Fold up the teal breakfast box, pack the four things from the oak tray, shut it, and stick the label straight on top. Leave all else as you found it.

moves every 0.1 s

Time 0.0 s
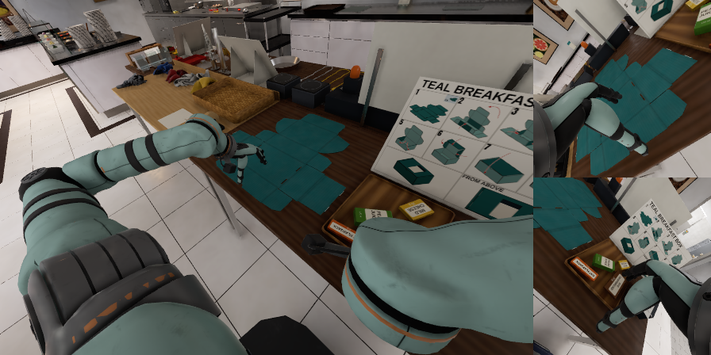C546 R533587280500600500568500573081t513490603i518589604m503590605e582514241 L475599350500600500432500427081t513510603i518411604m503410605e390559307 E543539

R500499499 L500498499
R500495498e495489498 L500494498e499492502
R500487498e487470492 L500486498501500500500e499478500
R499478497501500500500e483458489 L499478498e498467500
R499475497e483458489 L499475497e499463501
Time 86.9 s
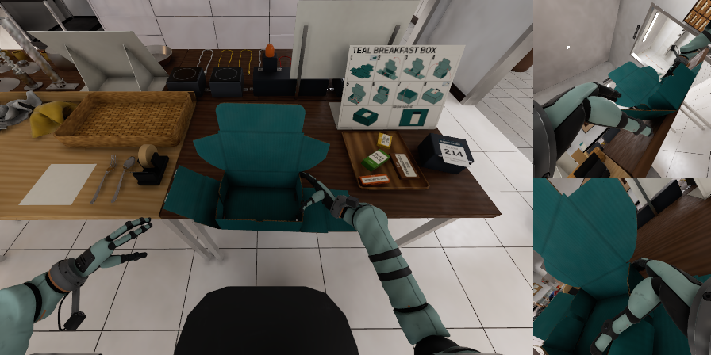C555 R520623323400509500502518598081t514469588i517610590m503611590e580622228 L424617285554565554454576454081t524502606i518409603m504407605e398597182 E500547

Rt501499499 Lt488514497i500503501
Rt501499500i501500501 L501499500t491500499i500503501m500505500
L501501504501501499500t494492500i500508501m500509500
Rt499499500 L501504509501502499500t496485501i500513501m500512500
Rt497499500 L501507515501502499500t499487500i500514500m500512500
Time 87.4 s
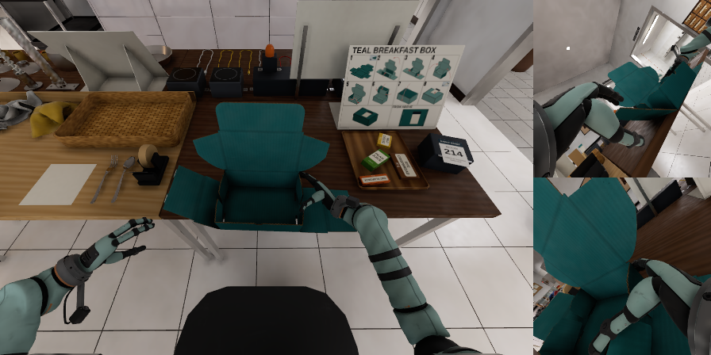C555 R520623323400509501502518598081t515468589i518611590m503611590e580622228 L425618288556563553454577456065t513498605i518421605m504419605e398599184 E500547

Ri500499500 L501510519501503499500t500495500i500512500m500512500
Rt497500500i500498500 L501512522502504498500t500495500i500505500m499505500
L501513524502504498500i500504500m499505500e493513530
Rt497499499 L501512523501504499500t500495500i500501500m499500500
Rt496500500 L501510520501503499500t500491500i500505500m500501500
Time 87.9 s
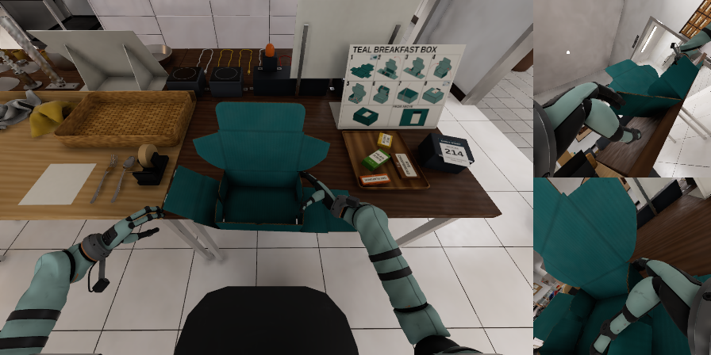C555 R520623322400509500502518598081t513468589i518609590m503611590e580622228 L425625300562560550454580462049t513491605i517430605m503428605e395606199 E500547

Rt497500499 L501508515501502499500t500499500i500501500
L502504510501502500500t500502500m500503500
Rt497500499i499500500 L512498509501504500500i500498500
L523493510501507500500m500502500
L528487511499510502500
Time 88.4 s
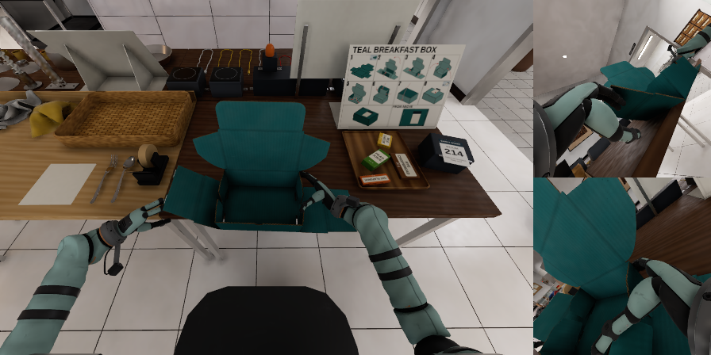C555 R520623323400509500502518598081t512469588i518610589m503611590e580622228 L432626307567558545451581468048t513491605i518430605m503430605e395609209 E500547

Rt498500500 L528482510497512504500
L526480509497513506500
Ri500500501 L524480508497513507500
L522484506497512507500
Ri500500501 L519490505497511508500
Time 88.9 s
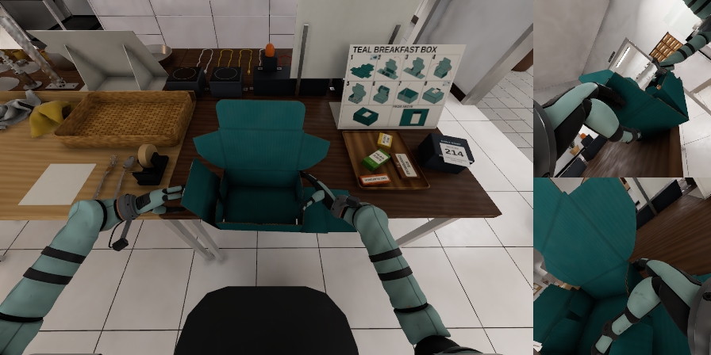C555 R520623322400509500502518598081t512469589i518611589m503611590e580622228 L446618311568569525435572476048t513491605i517430605m503430605e386604224 E500547

L518493505497511509500
Rt499500500 L517494504498511509500
L516494504498510509500
L516494504498510509500
L515495504498509509500
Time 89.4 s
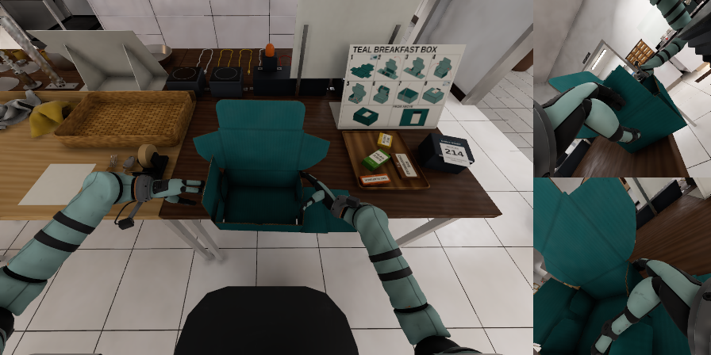C555 R520623322400509501502518598081t512469589i518611589m503611590e580622228 L454616313558581509420559488048t513491605i517430605m503430605e381598241 E500547

Ri500498501 L513496504499508510500
L512497503499507509500
L512497503499507509500
Rt499501501 L512498503499507510500
L512498503500506510500
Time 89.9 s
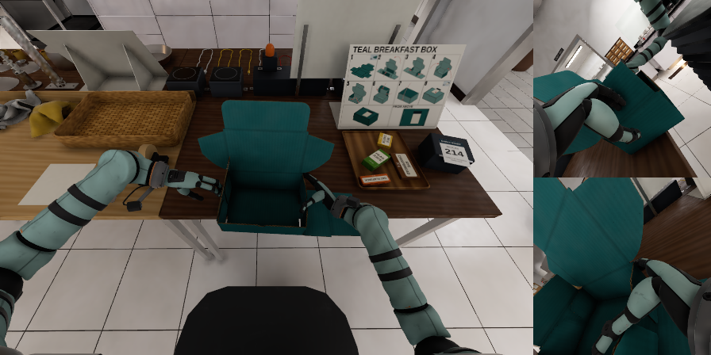C555 R520623322400509501502518598081t512469589i518610590m503611590e580622227 L460616315543590501410543498048t513491605i517430605m503431605e382592254 E500547

Rt501500500 L512500502500504510500
L511501500500503511500m501499500
L511502500500502511500
L511503501500501512500
L511506501501501512500m500498500
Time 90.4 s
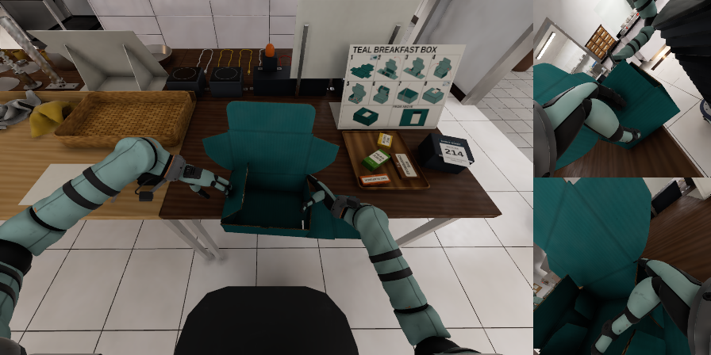C555 R520623322400509501502518598081t512469589i518610589m503611590e580622228 L465617316524597499403524503046t513491605i518433605m504431605e384587265 E500547

L512510500501501512500i500496501
L511513500500501512500m499498501
L511514500500500512500i500495501m499498501
Ri501498501 L509522500500500512500i500492501
L507531501500500511500i500488502
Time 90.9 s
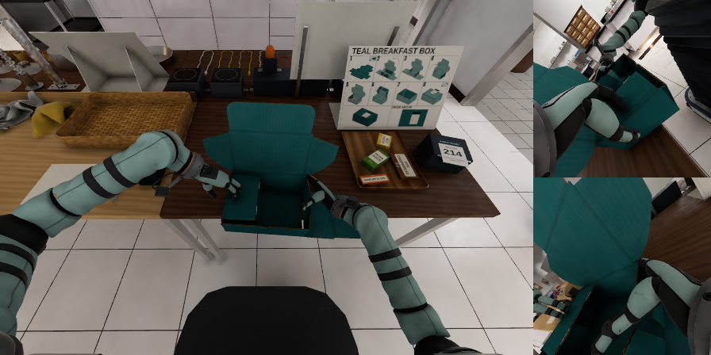C555 R520623323400508501502518598081t513469589i518610589m503611590e580622229 L469619317508600500400508504042t513491605i518440603m503434604e388584275 E500547

R501500502 L500500502500500500500t500498500i500486503m500496503
Ri501498502 L500500502500500500500i500484503m500495503
R500498500500500500500 Li500488500
Ri500501500 Li500500499
Ri499502499 Li500506499m498497501
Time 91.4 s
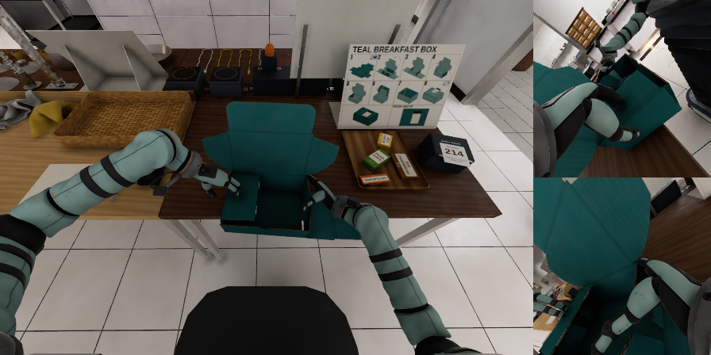C555 R520623322400508501502518598081t513469589i518609590m503611590e580622228 L469618317509600500401509504048t513489605i518426605m504432605e387583274 E500547

L500501498i500507500
R500499500 L500500499
Li500502500
L502500498500500502500
L505500496500501504500m500498501
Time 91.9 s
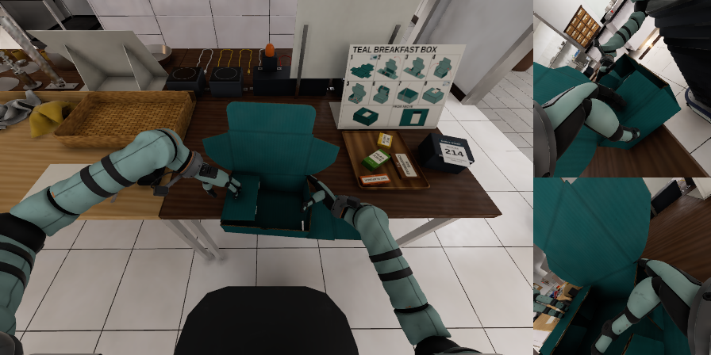C555 R520623322400509501502518598081t513469589i518611590m503611590e580622227 L470618316507600500400507504045t513489605i518432605m502432605e388583274 E500547

L508501495500502505500
L510503495500503506500
L510509495500502505500m501496501
Ri500499500 L508519495m501494501
L505526495
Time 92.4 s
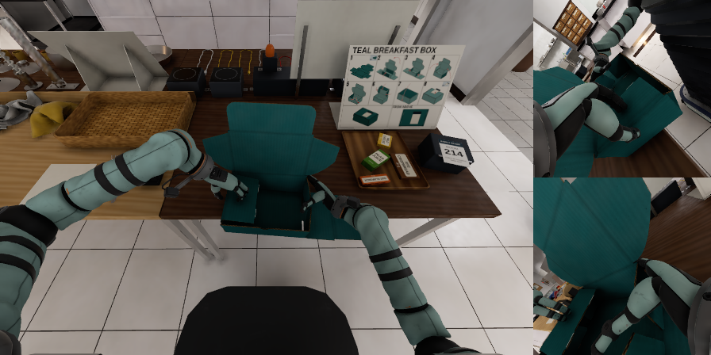C555 R520623323400508501502518598081t513469589i518610590m503611590e580622228 L474620315502600501400502507039t513489605i517441603m503433605e391583279 E500547

L502532497499501502500i501491502m500491502
L498536499i501487504m500498501
L498526501i501491502m500502500
L498517499m500504500
L497515498t500495500i500503500m500502499
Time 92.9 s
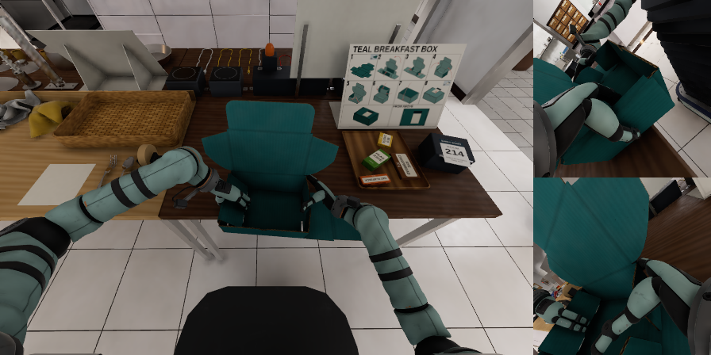C555 R520623322400509501502518598081t513469589i518610590m503611590e580622227 L474633314500600499400500508050t513490605i518427606m503429606e393589275 E500547

L498511499t500492499i499508499m500503499
L499508499
hold
hold
L499505499
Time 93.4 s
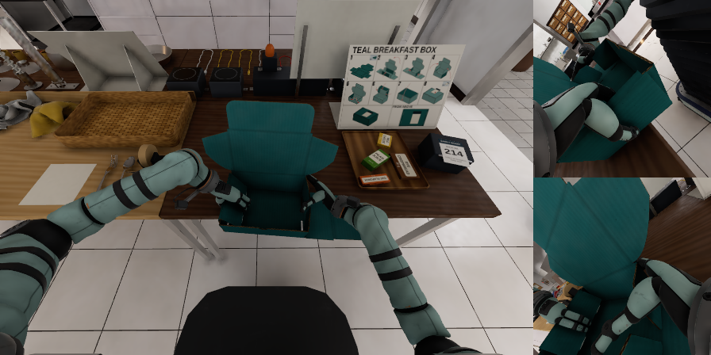C555 R520623323400508501502518598081t513469589i518610590m503611590e580622228 L473634315500600500400500508045t513487604i518429605m503429605e394590275 E500547

L498505499
L498505499
L497505499
L496505499i500507500
hold
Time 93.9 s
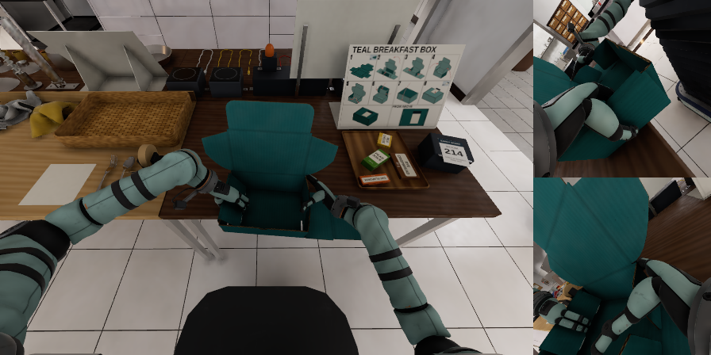C555 R520623323400508501502518598081t513469589i518610590m503611590e580622228 L473634315500600500400500508044t513485604i518428605m503429605e393590274 E500547

L496504500
L495504500
L495504499
L495503499
L495503499
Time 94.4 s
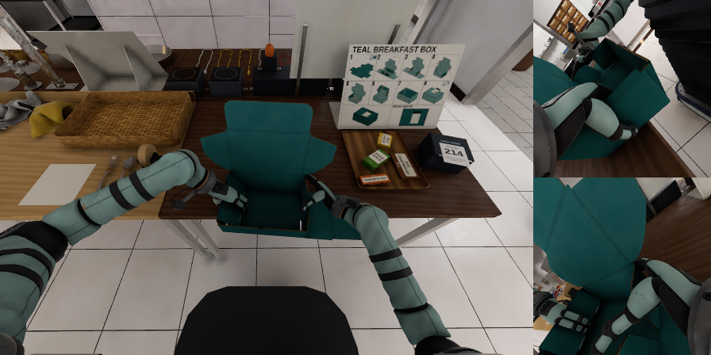C555 R520623322400508501502518598081t513469589i518610590m503611590e580622228 L471635315501600500400501508043t513484604i518428605m503428605e392590273 E500547

L495503499
L495503500
L495503500
L495502499t500499500m500504500
L495502499
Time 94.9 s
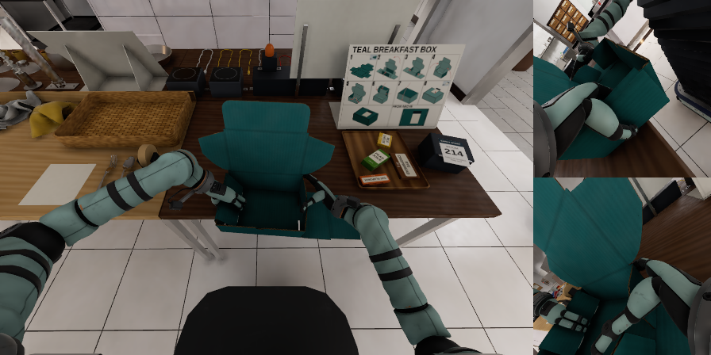C555 R520623322400508501502518598081t513469589i518610590m503611590e580622228 L470635315500600500400500508042t513484604i518429605m503429605e391590273 E500547

hold
L497504500
L497507500
L498508499
L498509499
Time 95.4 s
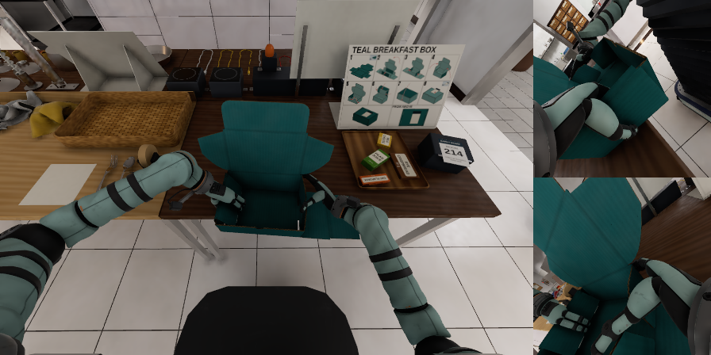C555 R520623323400508501502518598081t513469589i518610590m503611590e580622228 L470636315501600500400501508042t513484604i518429605m503429604e391590273 E500547

L497511499
L497512500t500498500m500503501
L499508500t500497500i500509500m500503500
L499508499t500496500
Lt500495500i499509500m500502500
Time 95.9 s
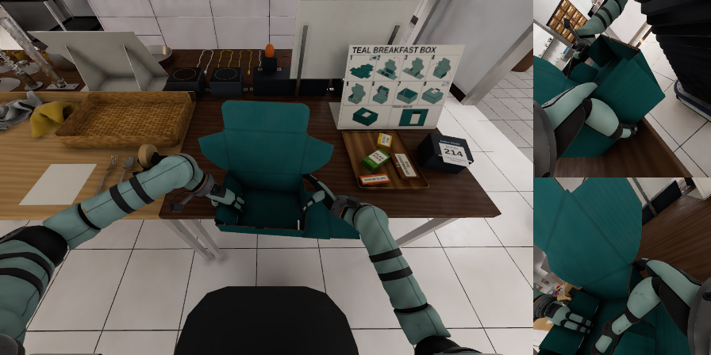C555 R520623323400508501502518598081t513469589i518610590m503611590e580622228 L469638315501600500400501508039t513481604i518429605m503431605e392592272 E500547

hold
Lt500494499i499510499m500502500
hold
Lt501492498i500512499m500503500
hold
L498508499t501491498i500513499m500504500
L498509499t501490498
L497509500t501489497i499514498m500504499
hold
L496509500500500502500t501487496i499515498m500505499
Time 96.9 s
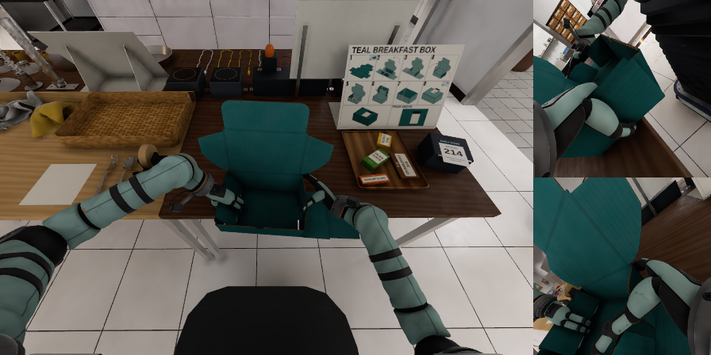C555 R520623323400508501502518598081t513469589i518610590m503611590e580622229 L469639316500600500400501508035t513479603i518430605m503433604e392591272 E500547

hold
Lt501486496i500516498
Lt501485496i500517498m500505499
Lt501484495i500518498
Lt502483495i499519498
Lt502482494i499519497m500505499
hold
L498509499t502480493i499521497m501506499
L499509499
L500510499t502478493i500522497m500507499
L501510499t502477492i500522496
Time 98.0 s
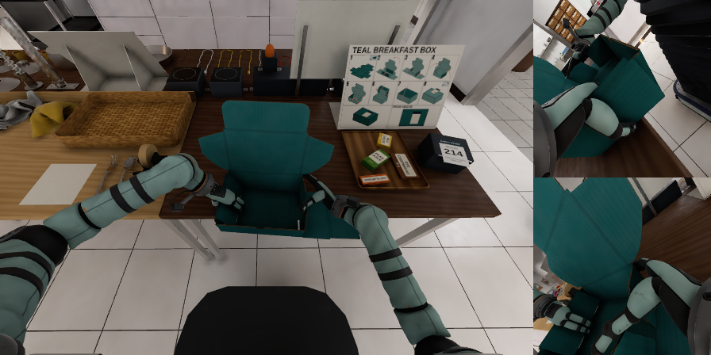C555 R520623323400509501502518598081t513469589i518610590m503611590e580622228 L470639315500600500400500508033t513479603i518431605m503435605e392591273 E500547

L501510499t502476491i500523496
L502510499
hold
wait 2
R500498502497502500500 L500505499
R499496503494504500500 L499501499
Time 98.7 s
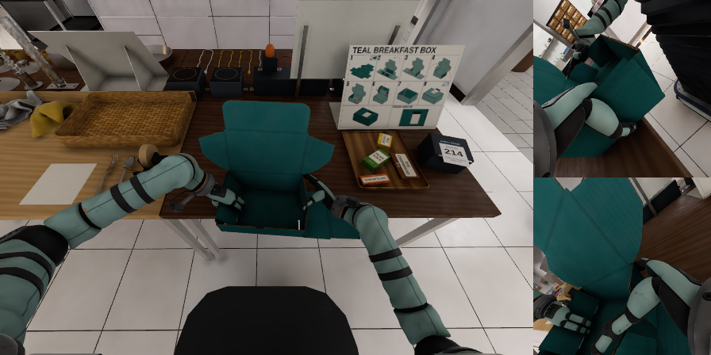C555 R520623323400509502503520598081t513469589i518610590m503611591e580622228 L470638315501600500400501508032t513479603i518432605m503435605e392591272 E500547

R498494503493504500500 L499501500500499501500
R498493502494504500500 L500501501500498501500
R499494503494502500500 L500501502500497501500
R501496505495499501500 L500501502500497501500
R503497507497497500500 L501501503500497501500
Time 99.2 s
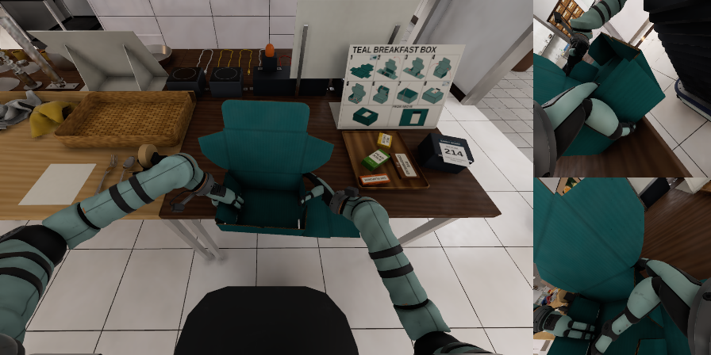C555 R519621325400508505507531595081t513469589i518610590m503611591e581622230 L469638316500600500400500505032t513478603i519432605m503435605e392591272 E500547

R504498507498495500500 L501501503500497500500t503476491m500507498
R503498504 L500501503500497501500
L500501502500497501500
hold
hold
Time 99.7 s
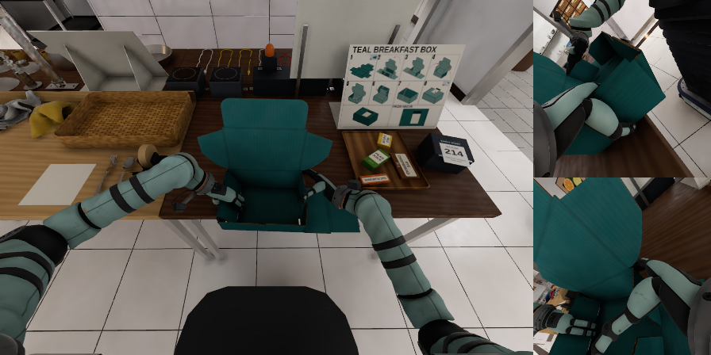C555 R520620327400508500503533595081t513469589i518610590m503611591e584621234 L470638317500600500400500501032t513478603i519432605m504435605e392591272 E500547

hold
hold
hold
R500500500
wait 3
L500499500500500500500
hold
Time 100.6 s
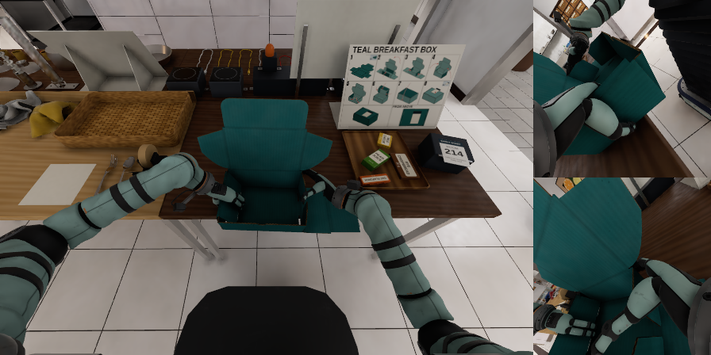C555 R520620327400508500503533595081t513469589i518610590m503611591e583621234 L470638317500600499400500501032t513478603i519432605m503435605e392591272 E500547

hold
L500499499
L500499499500500500500
Lt504476491i498522495
hold
hold
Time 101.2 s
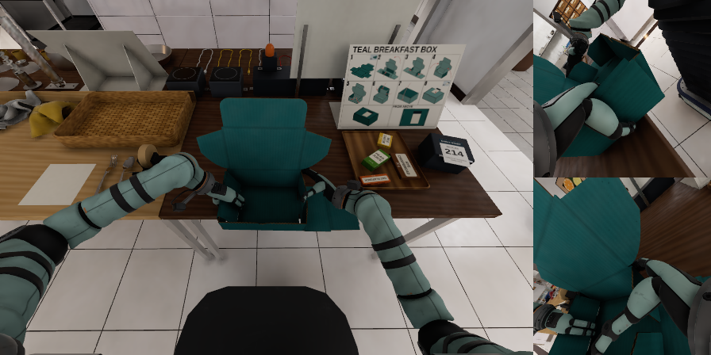C555 R520620327400508500503533595081t513469589i518610590m503611591e583621234 L470638316500600499400500502032t513478603i518432605m503435605e392591272 E500547

hold
R501499496 L500500499500499500500t502487496i499511498m500503499
R501499493501501500500 L499501500500498500500t499500500i501500500m500501500
R500499492 Lt500501500i500499500m500499500
R500499492501501500500 Lt500502500i500499500m500498500
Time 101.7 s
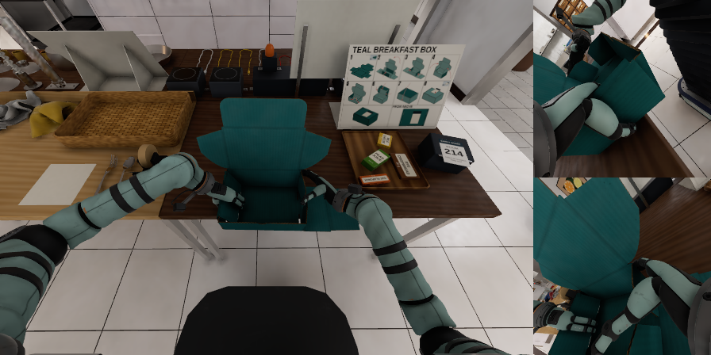C555 R520620325400508502504532595081t513469589i518610589m503611590e583621232 L470638317500600499400500501036t513480603i518429605m503433605e392591272 E500547

R500499492 Lt500502500i499500500m500498500
R499499492500501499500i500500501 Lt500502500i500499500m500498500
R499499492500501500500 Lt500509500i500498500m500496500
R500499493501501500500m500499501 Lt501511501
R500500495502501500500 Lt501511501i499499501m500497501
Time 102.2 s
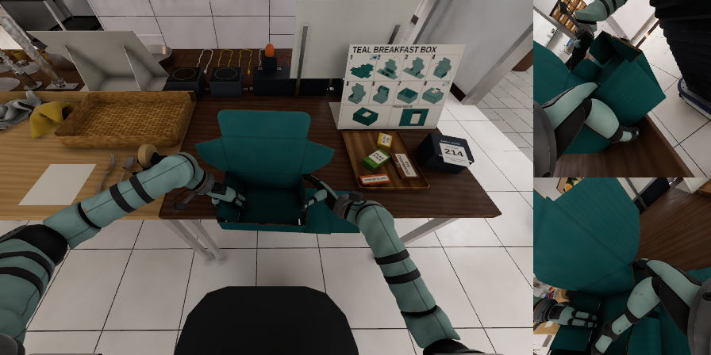C555 R520621321401509504507530595081t513469589i518611590m504612590e583621227 L470638317500600500400500501050t513490604i518425605m503428605e392591272 E500547

R500501497504500500500 Lt501508501
R500502498504499500500i500499500 Lt500502501i499501501m500501501
R500502499504499500500 Lt500493500i500504500m500501500
R499502499505500500500m499498501 Lt501480498i500511500m500504500
R499501499504500500500 Lt502469493i500519498m500509498
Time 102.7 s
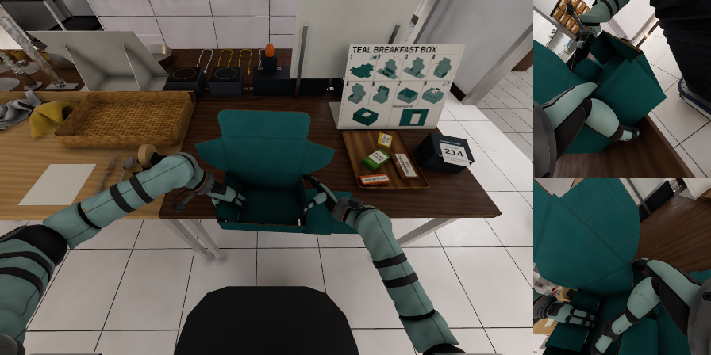C555 R520622320400509504506522597081t513469589i518610589m504611591e582622225 L470638317500600500400500501043t513484604i518428606m504428605e392591272 E500547

R500501500503499500500i500499501m499498501 L499502499t502469491i499522497m500513498
R500502502503499500500 L499501499500500501500t501487497i499515498m500507499
R500503503503500500500 L499497499t500496500i500507500m500501500
R500502503m500500501 L500493499500501500500t500501500i500503500m500499500
R500501501501500499500m500501500 L500489498500502500500t500504501i500501500m500498500
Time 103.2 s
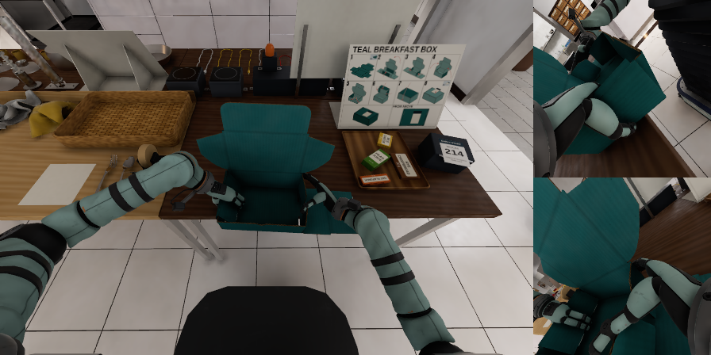C555 R521623322400509504505518598081t515468589i518610590m503610592e581622225 L470637316499600500400499502036t513480604i518431606m503432605e392591272 E500547

L500488498500502500500t499505501i500499500m500498500
Rt497500500 L500492499t499505501i500498500m500498500
Rt496500500 L500496499t499504500m500498500
Ri499500500 Lt500504500i500499500
Li501499500m500499500
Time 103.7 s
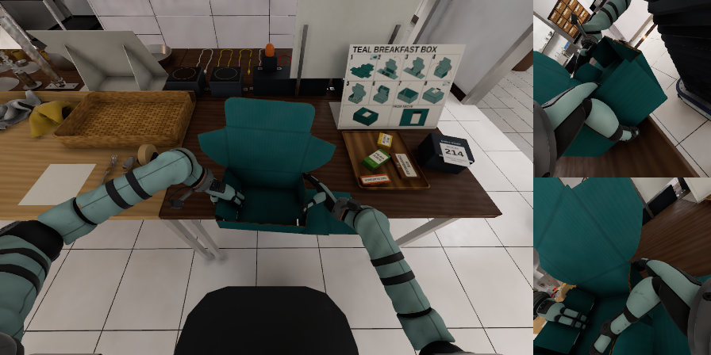C555 R521624322401509504505517598081t513468589i518610590m503610591e581622226 L469635316499600500400499504047t512487604i517427605m503429605e391589273 E500547

Rt497501500 Lt500502500
Rt497501500 Li500501500m500501500
Lt501496500i500504500m500503500
L499501499500501499500t501491499i500507500m500504499
L498504499
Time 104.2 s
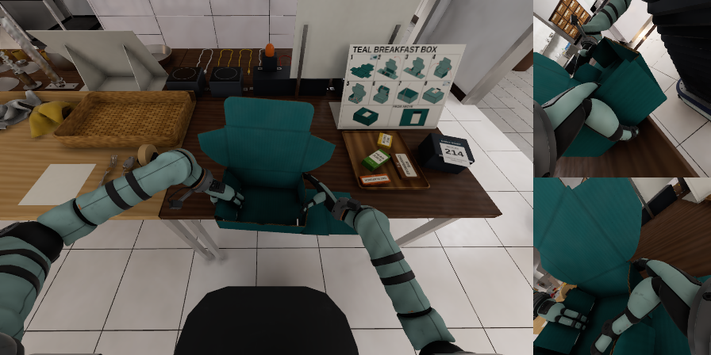C555 R521623322401510504505518598081t513469589i517610590m503610591e581622226 L469635316500600500400500504042t513484604i518429605m503430605e391589273 E500547

L498505500t500496500i500504500m500501500
L498505500t500502500i500501500m500499500
Lt500504501i500499500
Rt497500500 L500500499t500505501m500499500
L500499499500500500500i500499500m500499500
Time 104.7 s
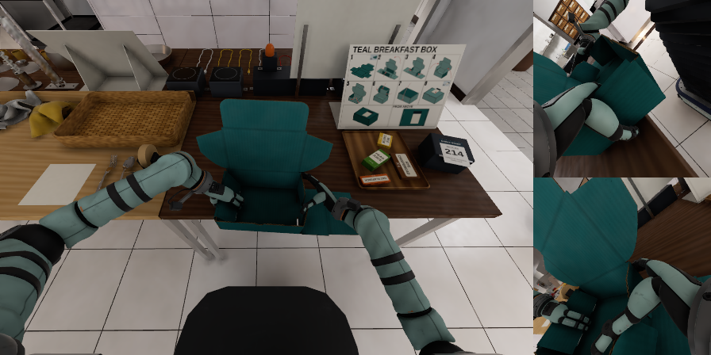C555 R521624322401510504505518598081t513469589i517610590m503610591e581622226 L469638316500600500400500504046t513487605i518428605m503429605e391590272 E500547

Rt497500500 Lt500503500i500499500
Ri501500500 Lm500499500
Lt500505500i500495500m500496500
Lt499512499i500494500m500484500
Lt498515499i501482496m500482499
